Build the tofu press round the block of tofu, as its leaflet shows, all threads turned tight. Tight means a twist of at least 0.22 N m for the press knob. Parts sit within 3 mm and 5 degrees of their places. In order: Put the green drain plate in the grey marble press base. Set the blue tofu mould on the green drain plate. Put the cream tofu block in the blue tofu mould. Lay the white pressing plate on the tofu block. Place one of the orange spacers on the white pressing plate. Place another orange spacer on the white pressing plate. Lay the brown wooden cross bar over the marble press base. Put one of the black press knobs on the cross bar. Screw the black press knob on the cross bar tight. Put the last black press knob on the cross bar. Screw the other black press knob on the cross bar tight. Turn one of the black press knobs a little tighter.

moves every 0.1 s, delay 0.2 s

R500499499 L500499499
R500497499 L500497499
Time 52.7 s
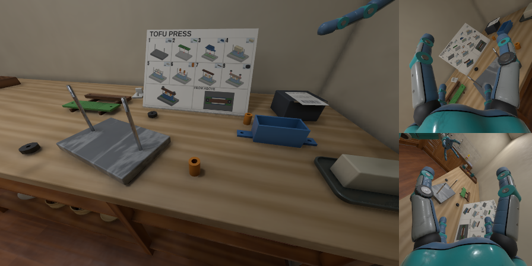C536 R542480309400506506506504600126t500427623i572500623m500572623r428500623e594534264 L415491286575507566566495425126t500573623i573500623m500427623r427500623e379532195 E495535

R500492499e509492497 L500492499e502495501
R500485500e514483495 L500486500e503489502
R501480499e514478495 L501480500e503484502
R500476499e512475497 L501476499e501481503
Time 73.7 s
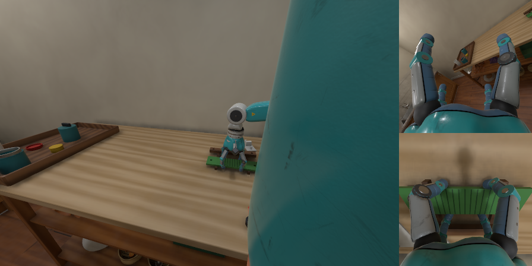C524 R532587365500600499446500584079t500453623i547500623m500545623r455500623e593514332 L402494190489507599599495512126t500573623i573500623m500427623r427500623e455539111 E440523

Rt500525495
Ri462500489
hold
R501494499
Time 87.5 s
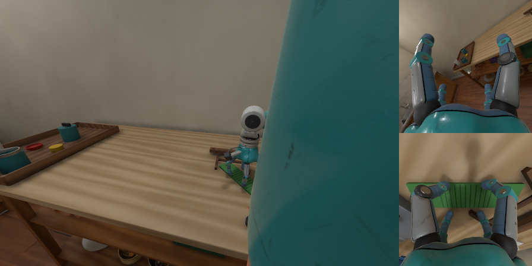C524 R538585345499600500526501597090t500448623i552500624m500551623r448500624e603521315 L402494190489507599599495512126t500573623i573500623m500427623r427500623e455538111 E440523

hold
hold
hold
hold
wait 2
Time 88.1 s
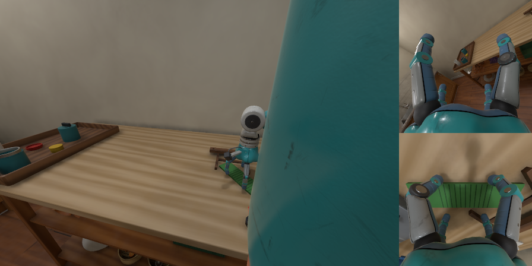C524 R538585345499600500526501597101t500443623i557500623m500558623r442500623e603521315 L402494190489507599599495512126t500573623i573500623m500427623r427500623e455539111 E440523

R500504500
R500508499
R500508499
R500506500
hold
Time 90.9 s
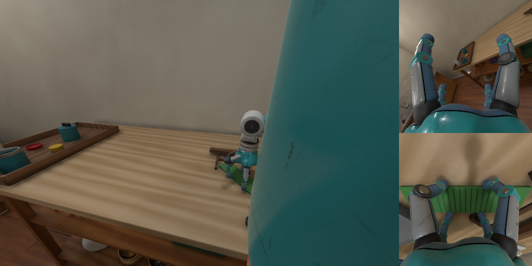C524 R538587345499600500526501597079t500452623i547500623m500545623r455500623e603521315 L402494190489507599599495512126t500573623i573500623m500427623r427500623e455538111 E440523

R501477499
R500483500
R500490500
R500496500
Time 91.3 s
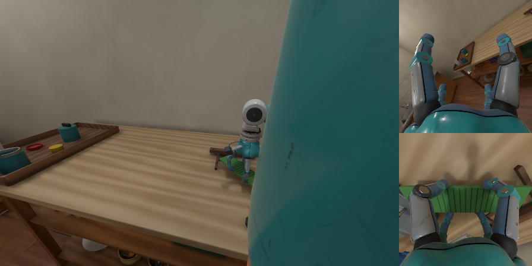C524 R538578345499600500526500597079t500452623i547500623m500545623r455500623e604518316 L402494190489507599599495512126t500573623i573500623m500427623r427500623e455539111 E440523

hold
hold
R495486503
R490473506
R482466510
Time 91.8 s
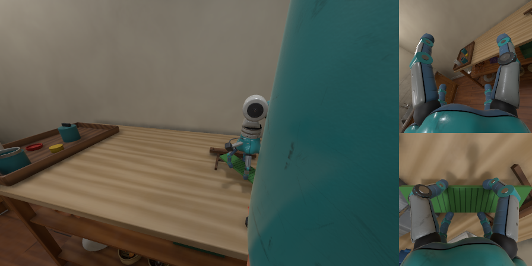C524 R538576345500600499526501597079t500452623i547500623m500545623r455500623e604517317 L402494190489507599599495512126t500573623i573500623m500427623r427500623e455539111 E440523

R475463514e482489532
R471461517e478479540
R469462518e477469542
R468463518e474470538
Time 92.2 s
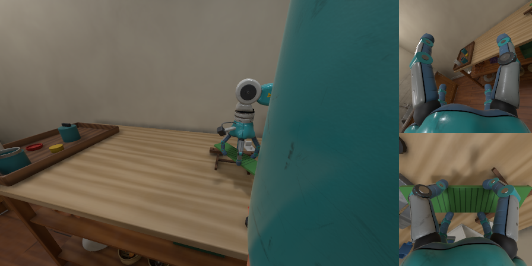C524 R529561350499600500526500597079t500452623i547500623m500545623r455500623e597511331 L402494190489507599599495512126t500573623i573500623m500427623r427500623e455539111 E440523

R467464518500500501500e472468534
R468466518e472472529
R471469517e472474524
R477475513e479477517
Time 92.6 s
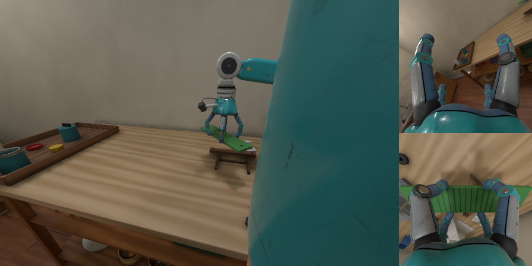C524 R515546358499600500526500597079t500452623i547500623m500545623r455500623e584498346 L402494190489507599599495512126t500573623i573500623m500427623r427500623e455539111 E440523

R484482510e484484511
R492490505e492494505
hold
hold
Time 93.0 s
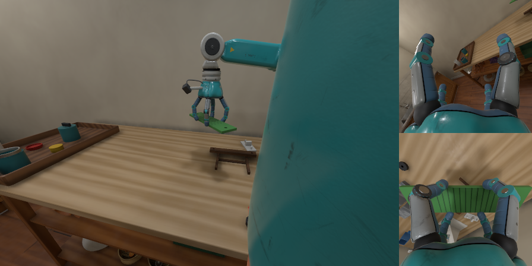C524 R506536364499600499526501597079t500452623i547500623m500545623r455500623e577490351 L402494190489507599599495512126t500573623i573500623m500427623r427500623e455539111 E440523

hold
hold
B497500494
B491500484
B485500472
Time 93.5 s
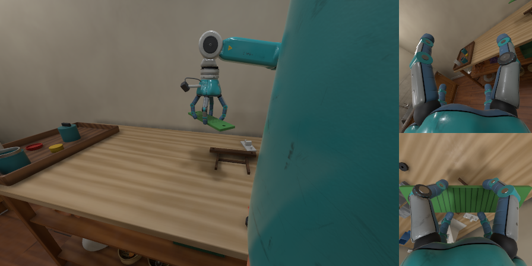C524 R506536363499600499526501597079t500452623i547500623m500545623r455500623e577490351 L402494190489507599599495512126t500573623i573500623m500427623r427500623e456539111 E440523

L504498498 B480500461
R503498498501501500500 B474499449
R501499500 L500499501 B469499439
Rm501473494 B466499427
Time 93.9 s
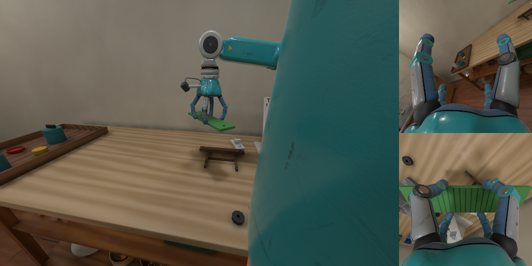C524 R506536364499600500526500597079t500452623i547500623m500545623r455500623e580491350 L402494190489507599599495512126t500573623i573500623m500427623r427500623e455539111 E440523

R502498499m501473494 B462499418
R502498499m501473494 B459498408
Rm501473494 L501498500 B458498402
Rm501473494 B458498394
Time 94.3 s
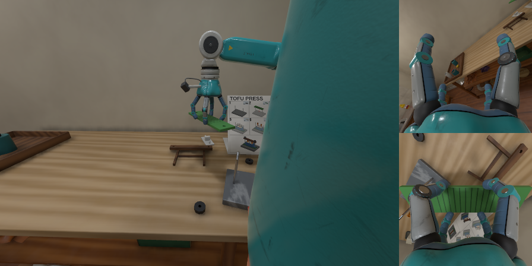C524 R506536364499600500527500596079t500452623i547500623m500545623r455500623e582490348 L402494190489507599599495512126t500573623i573500623m500427623r427500623e455539111 E440523

Rm501473494 B459498392
Rm501473494r527499494 B461498395
R500499500m501473494r527499494 B463498399
Rm501473493r527499494 B466497404
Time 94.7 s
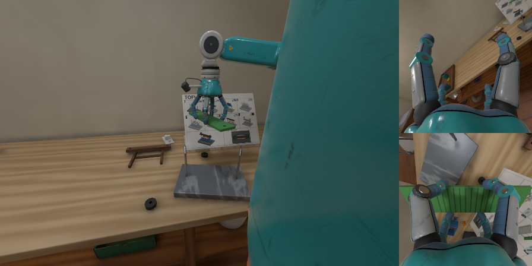C524 R506536363499600500526500596079t500452623i547500623m500545623r455500623e582490348 L402494191489507599599495512126t500573623i573500623m500427623r427500623e454539112 E440523

R499499501i472499494m501473493r527499494 B469497410
Rm502473494r527499494 B474497419
R499498499m502473494r527499494 B479496431
R498499500i472499495m502473494r527499494 L499500500 B484496447
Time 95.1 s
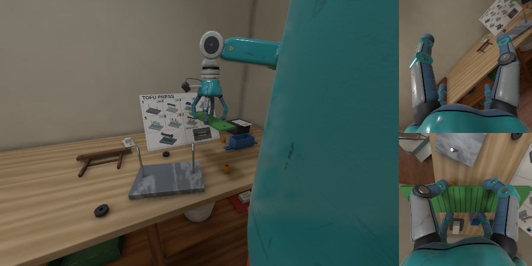C524 R506536364499600500526500596079t500452623i547500623m500545623r455500623e577490351 L402494191489507599599495512126t500573623i573500623m500427623r427500623e454539111 E440523

Ri472499495m502473494r527499494 B490496463
R498499500i472499495m502473494r527499494
R497499500i472499495m502473494r527499494 L498499499
R497499500i472499495m502473494r527499494 L499499499
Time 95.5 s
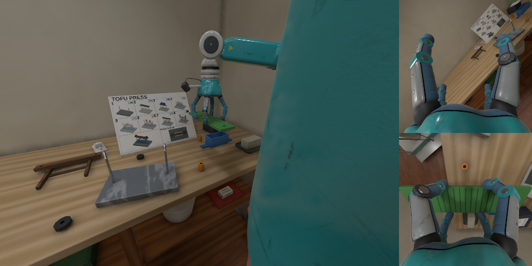C524 R506536364499600500526500596079t500452623i547500623m500545623r455500623e577490351 L402494190489507599599495512126t500573623i573500623m500427623r427500623e454539112 E440523

Ri472499495m502473494r527499494
Ri472499495m502473494r527499494
Ri472499495m502473494r527499494
Ri472499495m502473494r527499494
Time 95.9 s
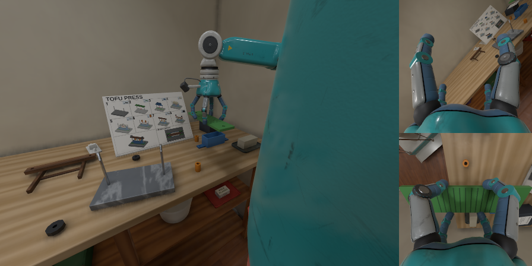C524 R505536363499600500526500596079t500452623i547500623m500545623r455500623e576491352 L402494190489507599599495512126t500573623i573500623m500427623r427500623e455539111 E440523

Ri472499495m502473494r527499494
Ri472499495m502473494r527499494
Ri472499495m502473494r527499494
R495499497500497500500i472499495m502473494r527499494 B500500500
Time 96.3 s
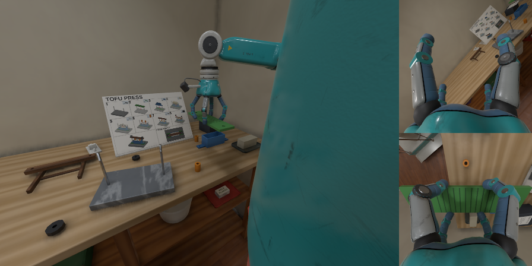C524 R505536363500600500526500596079t500452623i547500623m500545623r455500623e577490351 L402494190489507599599495512126t500573623i573500623m500427623r427500623e455539111 E440523

R482500493500492500500i472499495m502473494r527499494
R469500489500486500500i472499495m502473494r527499494
R461500485500480500500i472499495m502473494r527499494e462506512
R458501483500475500500i472499495m502473494r527499494e458506511
